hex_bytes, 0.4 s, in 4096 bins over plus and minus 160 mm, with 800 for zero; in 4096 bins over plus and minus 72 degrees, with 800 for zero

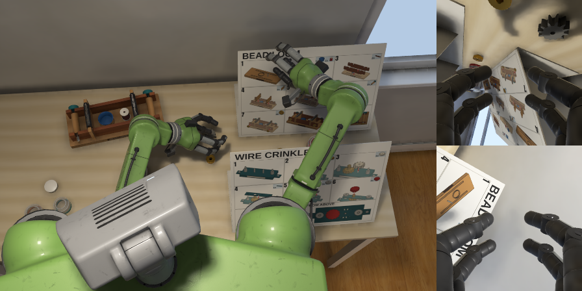R 155 1124 687, -53 44 72, -45 -87 20, 34, tips 18 -25 146, 18 25 147, -18 24 146, -18 -25 146. L -10 1364 580, 73 64 24, -44 18 88, 40, tips 18 28 147, 18 -28 147, -18 -28 146, -18 28 147. Base. Camera 1469, 0 93 37, 100 0 0

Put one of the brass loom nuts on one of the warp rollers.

7FD7FE7FE800800800BC580080080080080080080080080080080080064D5FCBD993795BA69AF7800800800800800800800800800800800800800800800
